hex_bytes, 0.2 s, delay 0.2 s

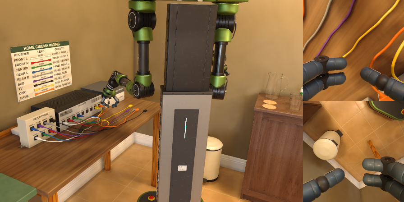R 483 485 1762, -10 99 11, -85 -2 -52, 23, tips 0 -20 129, 12 20 131, -12 19 130. L -274 657 1711, 6 99 12, -99 7 -13, 17, tips 0 18 129, 12 -17 131, -12 -17 131. Base. Camera 726, 1 33 94, 100 -3 0

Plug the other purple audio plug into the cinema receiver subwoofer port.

8017FC802800800800D2A80080080080080080080080080067B6DA89D83A8159BCDCC800800800800800800800800800800800800
